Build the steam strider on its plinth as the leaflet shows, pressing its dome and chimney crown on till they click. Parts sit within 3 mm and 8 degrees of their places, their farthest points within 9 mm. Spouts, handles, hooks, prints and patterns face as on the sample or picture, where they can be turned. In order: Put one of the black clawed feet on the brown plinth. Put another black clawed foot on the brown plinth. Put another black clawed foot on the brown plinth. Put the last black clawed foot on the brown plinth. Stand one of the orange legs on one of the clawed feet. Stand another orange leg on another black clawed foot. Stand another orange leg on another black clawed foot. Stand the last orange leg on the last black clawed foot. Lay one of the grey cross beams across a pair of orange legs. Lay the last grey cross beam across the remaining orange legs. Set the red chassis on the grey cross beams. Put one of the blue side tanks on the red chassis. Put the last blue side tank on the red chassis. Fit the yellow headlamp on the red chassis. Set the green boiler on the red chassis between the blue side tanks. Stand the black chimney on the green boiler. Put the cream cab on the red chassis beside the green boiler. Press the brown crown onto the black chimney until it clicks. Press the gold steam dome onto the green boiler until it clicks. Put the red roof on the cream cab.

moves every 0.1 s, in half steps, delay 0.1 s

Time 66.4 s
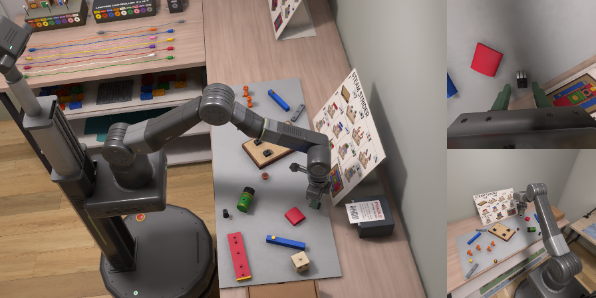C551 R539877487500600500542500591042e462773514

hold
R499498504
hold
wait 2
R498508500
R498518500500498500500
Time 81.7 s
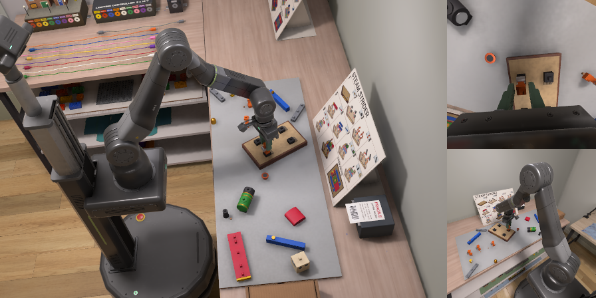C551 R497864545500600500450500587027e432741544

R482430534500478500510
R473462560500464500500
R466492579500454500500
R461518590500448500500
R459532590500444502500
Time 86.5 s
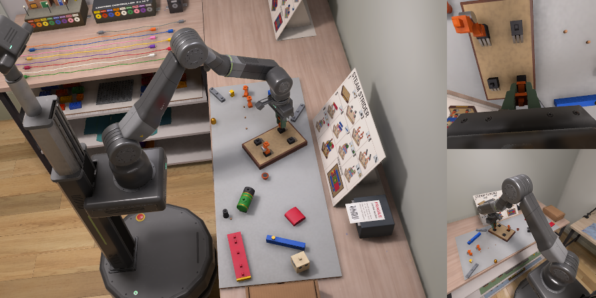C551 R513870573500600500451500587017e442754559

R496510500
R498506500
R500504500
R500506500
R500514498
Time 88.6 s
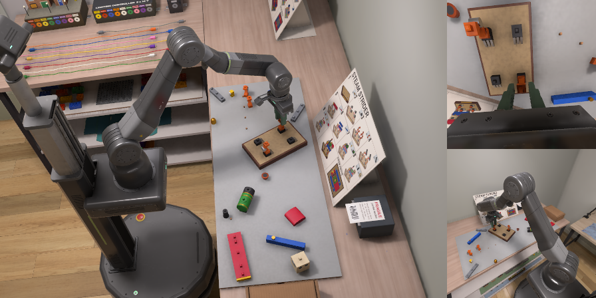C551 R513862573500600500451500587027e438750557

R473476544500482500500
R456492570500470500500
R443498594500460500500
R435500607500456500500
R431508611500454500500
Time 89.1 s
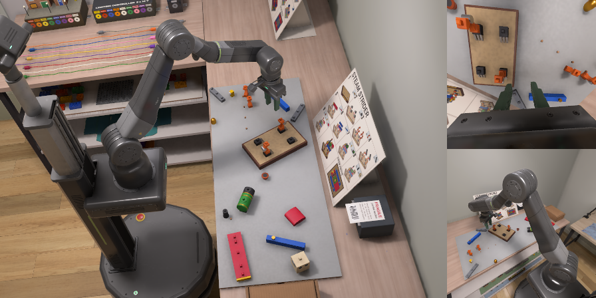C551 R504855588500600500433500574037e431746563

R433516611500454500500
R433530611502454500500
R435540609502454500500
R440542596500460502500
R450536581500466502500
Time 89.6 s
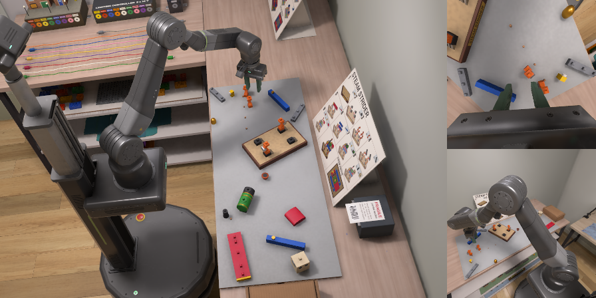C551 R486862619500600500408501539037e422749579

R466522553502478500500
R483510526502488500500
R493502507
hold
hold
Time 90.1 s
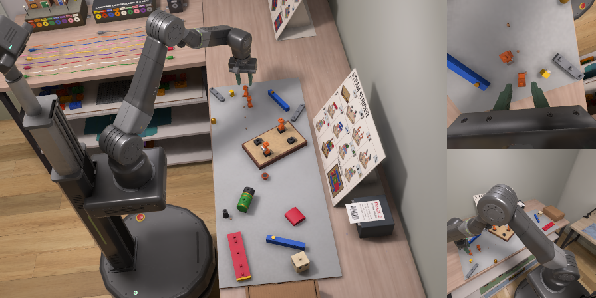C551 R479868632500600500402500521037e420753587

hold
R498514498
R498530498
R500542498
R500546498
R498544498
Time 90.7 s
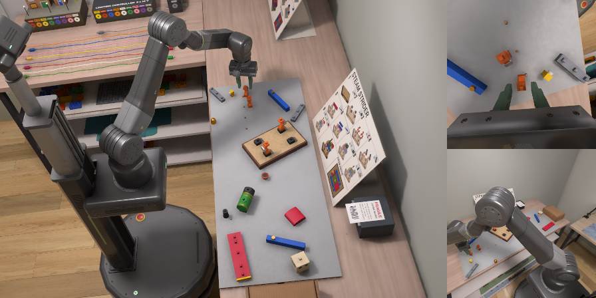C551 R479874632500600500402500521037e422756589

R498536498
R498524498
R498512498500500500463
R498504498
R500502498
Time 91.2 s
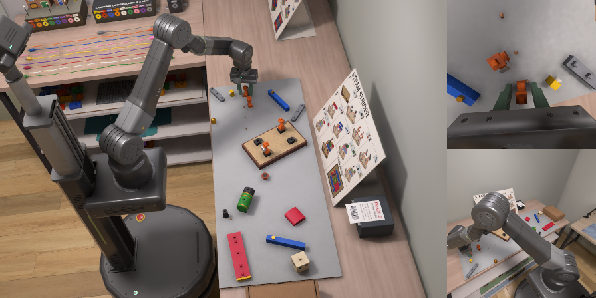C551 R479883632499600500402500521037e424761592

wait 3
R498498498
hold
hold
R498484498
R501464494
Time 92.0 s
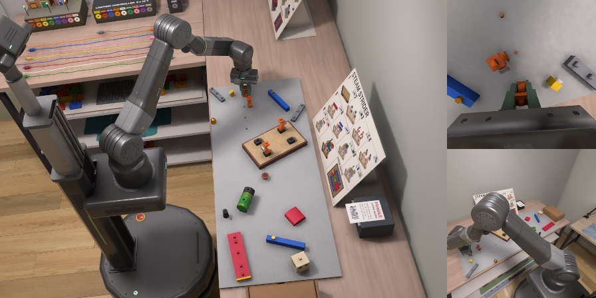C551 R479883632500600500402500521017e424761592

R508438481502506498500
R518418466500512500500
R531406444500518500500
R541406424500524500500
R546408416500526500500
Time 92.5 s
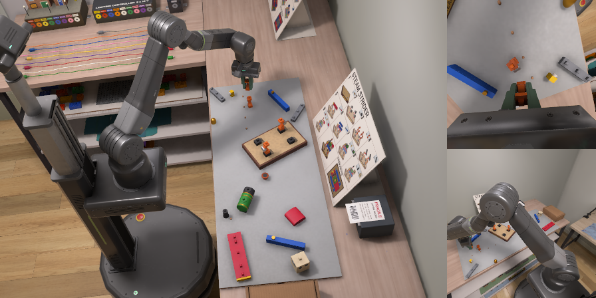C551 R483866625500600500404500529017e422752583

R548412413500528500500
R549434411498528500500
R549458411498528500500
R549482411500528500500
R547492411500528500500
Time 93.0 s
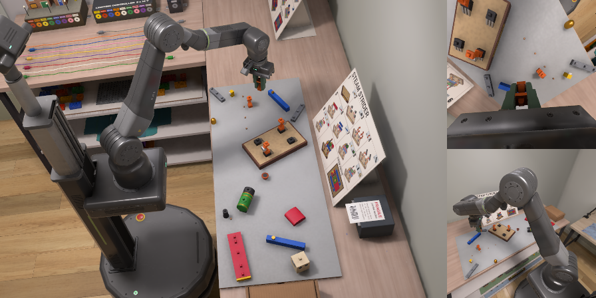C551 R496847602500600500415500553017e423743567

R547498411500528498500
R549500411500528498500
R549510411500528500500
R550524413500528500500
R546550416498528500500
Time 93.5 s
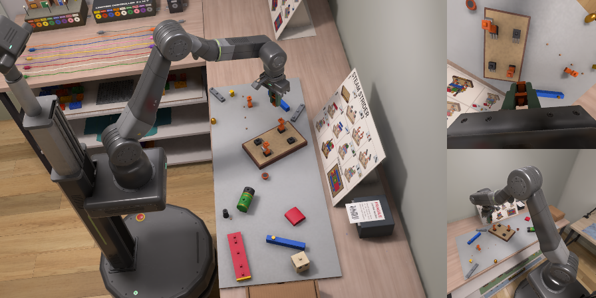C551 R510847578500600501432499574017e431744557

R542572420498526498500
R534582437500520498500
R523576457500514498500
R509554477
R501530492500502500500
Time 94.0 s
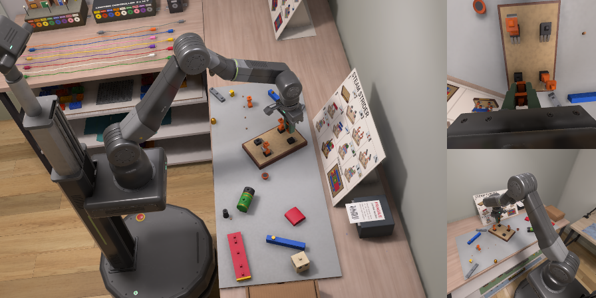C551 R521865559500600500449500586017e445754551

R500510498
hold
hold
hold
R496504500
R496510500
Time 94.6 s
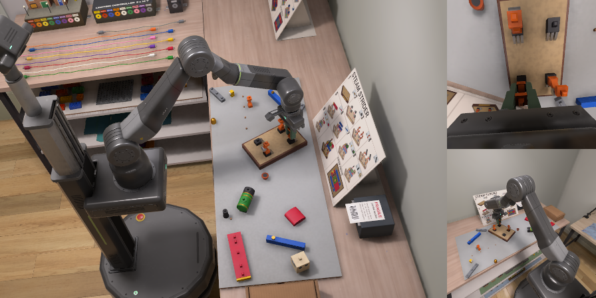C551 R522870558500600500450500587017e447756551

R496510500
R498506498
R500504498
R502506500
R500514500
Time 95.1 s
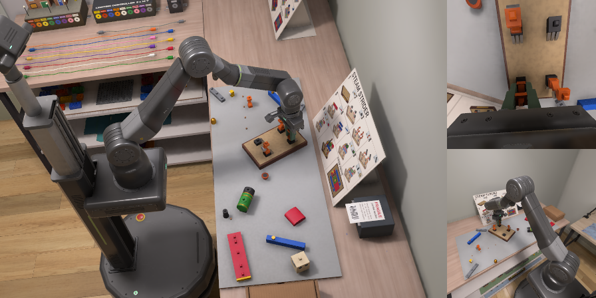C551 R521872558500600500450500587017e448757552

R496520499
R496518499
hold
hold
R496506499500500500510
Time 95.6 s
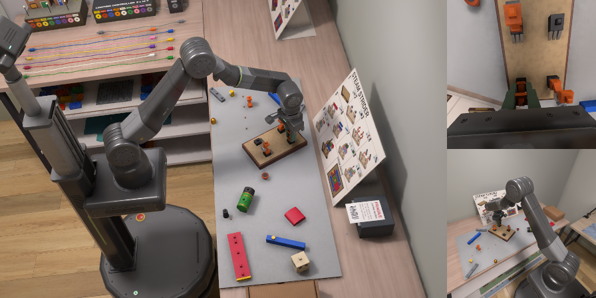C551 R522874558500600500450500587017e449758552

R496500499
hold
hold
R498498500
R498494500
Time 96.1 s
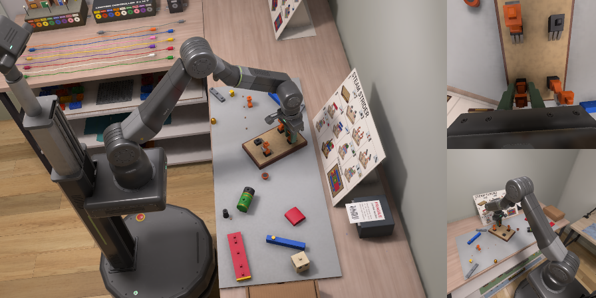C551 R521874558500600500450500587027e448758552

R498482500
R498466498
R500440498
R500422500
R495428505500506500500
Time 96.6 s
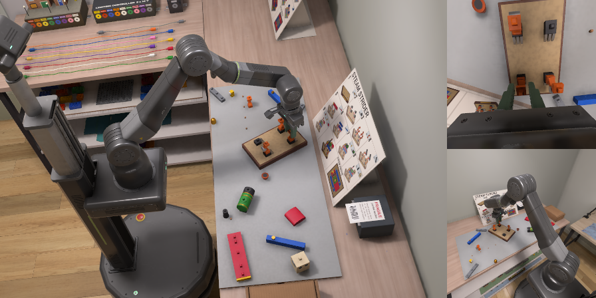C551 R521864558500600500450500587027e445755551

R488450514500514500510
R474474535500534500500
R459492558500554500500
R447498575500570500500
R440500586500580500500
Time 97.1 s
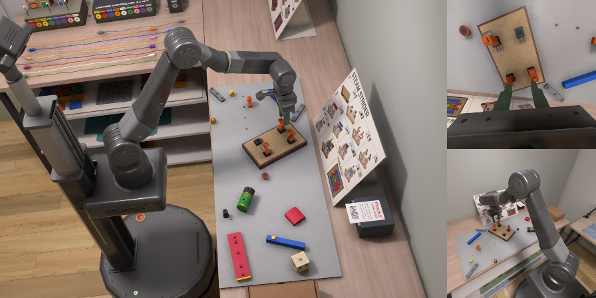C551 R515855568500600500479500598037e438748553

R437500591500586500500
R437500591500586500500
R437506589500586500500
R437516589502588500500
R437530589502588500500
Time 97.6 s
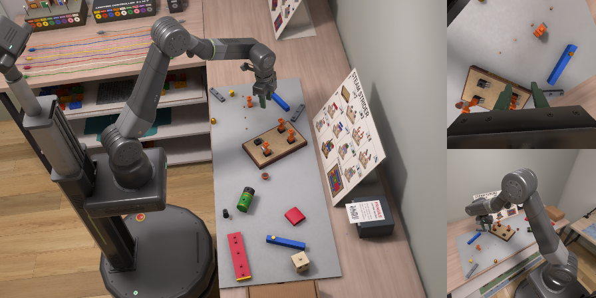C551 R498857593500600499556501583037e428745564

R438538586502584500500
R443540578500576500500
R454536566500564500500
R469524542502544500500
R484510520502522500500
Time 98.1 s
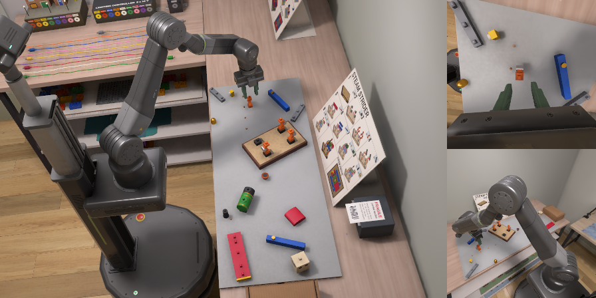C551 R484867614500600499596500528037e423748577

R493502505500508500500
hold
hold
R500498498502500500500
hold
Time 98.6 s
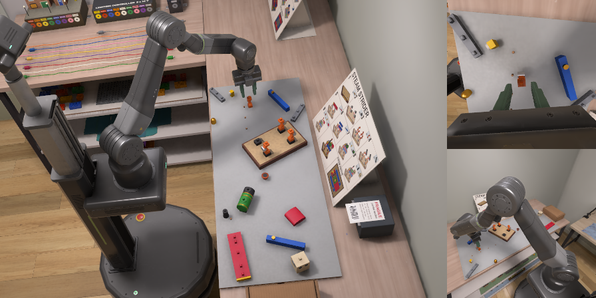C551 R483868616500600500598500522037e422749579

R498502498
R498514498
R498528498
R498540498
R498546496
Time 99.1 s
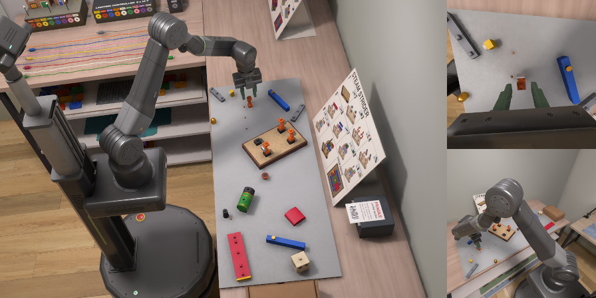C551 R483872616500600500598500522037e423751580

R498544498
R500536498
R498524498
R498512498500500500463
R498506498
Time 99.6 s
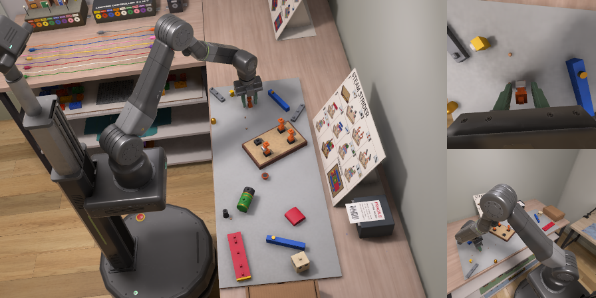C551 R483882616500600500598500522037e427756584

hold
R500500498
hold
hold
hold
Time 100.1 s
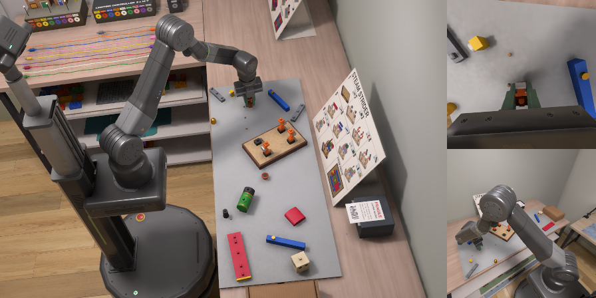C551 R483883616500600500598500522017e428757584

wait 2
R498492498
R498482496
R499464492500494500500
R500448484500486500500
R503438463500468500500
R505438441500446500500
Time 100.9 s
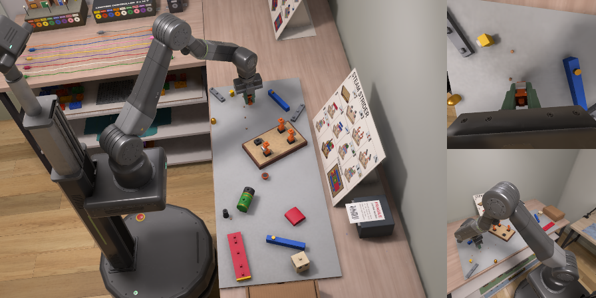C551 R483876614500600500596500527017e425753581

R506452423500430500500
R507468414500420500500
R509484410500414500500
R509494408500414500500
R509498408500414500500
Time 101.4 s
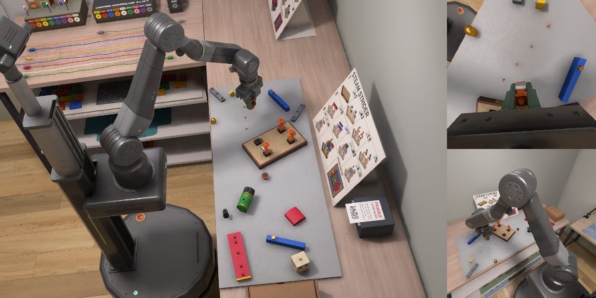C551 R485865594500600500560500580017e423743567

R509498408500414500500
R509500408498414500500
R509502410498414500500
R508510420500422500500
R506518433500436500500
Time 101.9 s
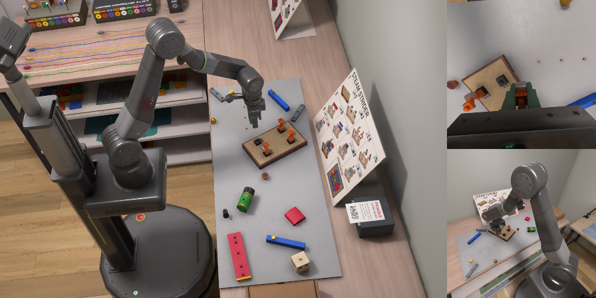C551 R488866570500600500483500599017e426740556

R502516455500458500500
R499512478500478498500
R499504492498490498500
hold
R498498500500500500500
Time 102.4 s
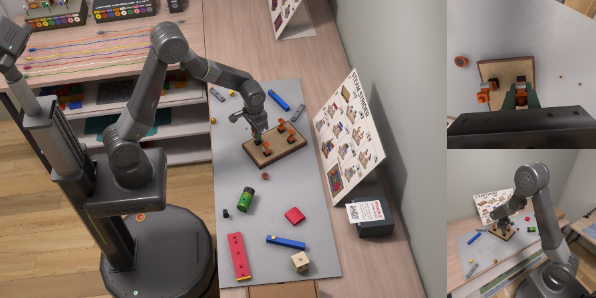C551 R489870559500600500450500587017e429741552

hold
hold
R498504500
R498510500
R498512498
R498508498
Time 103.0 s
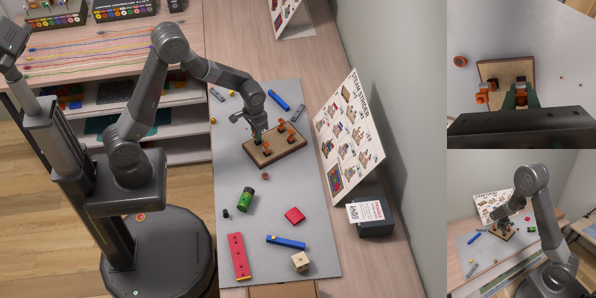C551 R489871560500600500450500587017e429741552

R500504500
R500506500
R498514498
R496520499
R496516499
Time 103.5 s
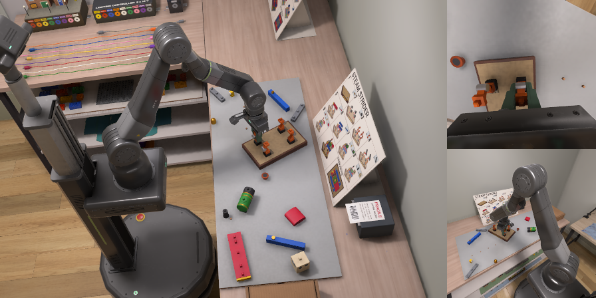C551 R489873560500600500450500587017e431743553

hold
hold
R498504498500500502510
R498500498
hold
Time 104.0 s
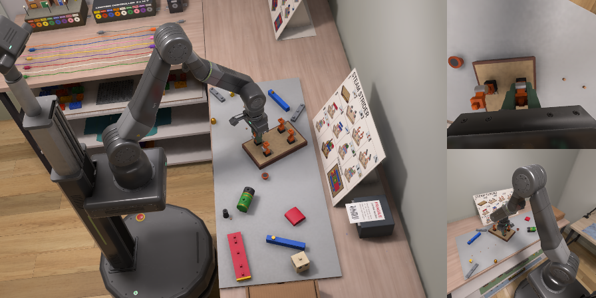C551 R489874560500600500450500587017e431743553

hold
R498498498
R498494498
R498482498
R498466500
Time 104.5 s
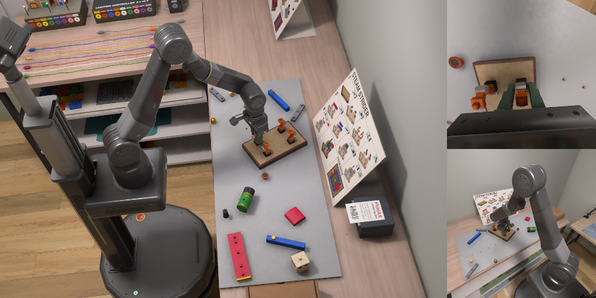C551 R489873559500600500450500587027e431743552

R498440500
R498422500500502500500
R495430505500504500500
R490452515500508500513
R477476539500522500500
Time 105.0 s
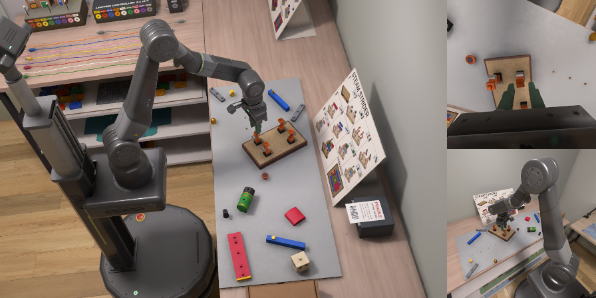C551 R488857561500600500452500588027e422736549

R462492563500536500500
R450500585500548500500
R443500596500554500500
R442500602500556500500
R440504602500556500500
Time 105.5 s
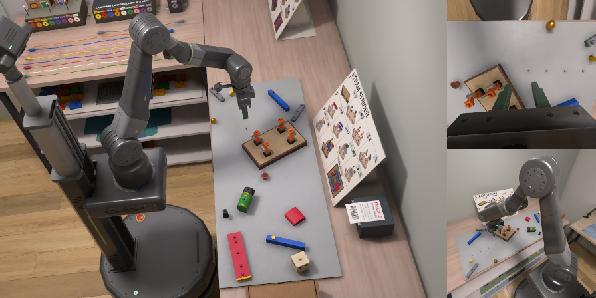C551 R477856581500600500490500599040e414734556

R440516600500558500500
R442528600502558500500
R442542600502558500500
R442552600502556500500
R442558600502556500500
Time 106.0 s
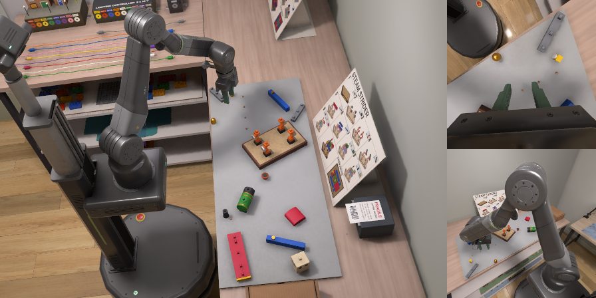C551 R461863609500600499543500590040e409737570

R444556598502556500500
R449548589502552500500
R457538574502544500500
R472524548500528500500
R487512524500514500500
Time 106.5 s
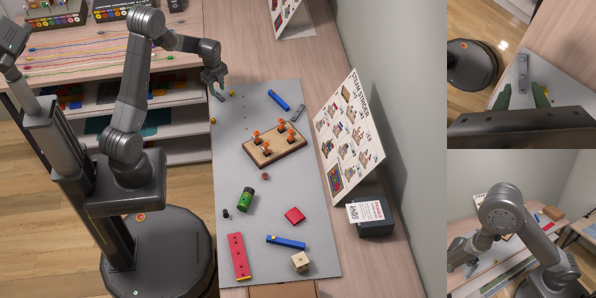C551 R448876633500600500578500562040e405747589

R495502507
hold
hold
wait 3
R502500498
hold
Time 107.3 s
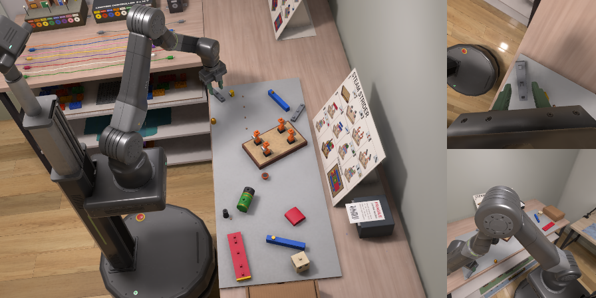C551 R447877635500600500580500559040e404749591

R500498498
hold
hold
R500510498
R500520498
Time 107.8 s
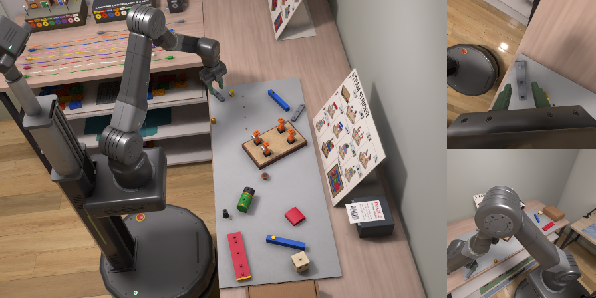C551 R447877635500600500580500560040e405749591

R498524498
R498520498
R498516498
R500510498502500500460
R500506498
